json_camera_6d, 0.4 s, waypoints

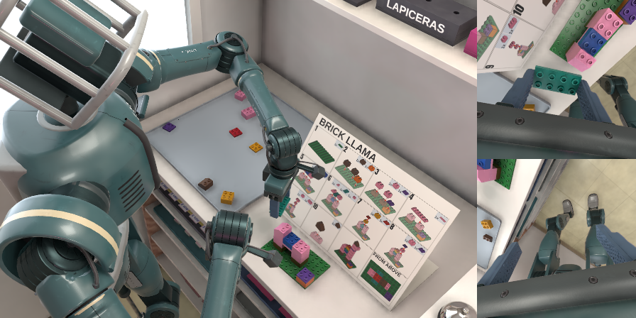R -22 223 1055, -5 49 87, -8 87 -49, 110. L 105 111 1285, 1 70 71, -44 64 -63, 62. Base. Camera 1120, -1 -71 -71
{"right": {"position": [-0.022, 0.223, 1.055], "rotation": [0.996, 0.093, 0.005, -0.078, 0.866, -0.494], "gripper": 0.110}, "left": {"position": [0.105, 0.111, 1.285], "rotation": [0.898, 0.307, -0.316, -0.440, 0.643, -0.626], "gripper": 0.062}, "base": [0.000, 0.000, 0.000]}

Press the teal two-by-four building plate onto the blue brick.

{"right": {"position": [-0.022, 0.223, 1.055], "rotation": [0.996, 0.093, 0.006, -0.078, 0.866, -0.494], "gripper": 0.110}, "left": {"position": [0.129, 0.149, 1.245], "rotation": [0.727, 0.482, -0.489, -0.687, 0.520, -0.508], "gripper": 0.052}, "base": [0.000, 0.000, 0.000]}
